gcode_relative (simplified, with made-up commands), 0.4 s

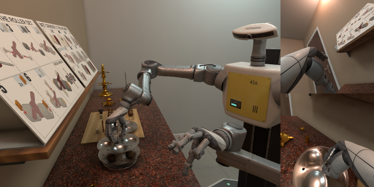R 734 -208 111, 3 26 -97, 99 -11 0, 18, tips 16 32 134, 26 67 136, 7 66 135, -11 47 60. L 722 213 237, 89 2 -46, -44 -23 -87, 104, tips 9 10 133, 25 -111 135, 7 -113 136, -11 -44 71. Base. Camera 1027 575 558, -46 -85 -27, -87 49 -5

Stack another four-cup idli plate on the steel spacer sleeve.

T1 G91 G1 X0.0 Y0.0 Z-0.5 A0.0 B0.0 C0.0 S21.0
T1 M100 (thumb) 1.0 -11.1 3.0
T1 M100 (index) 1.3 8.2 2.4
T1 M100 (middle) 0.0 5.1 1.1
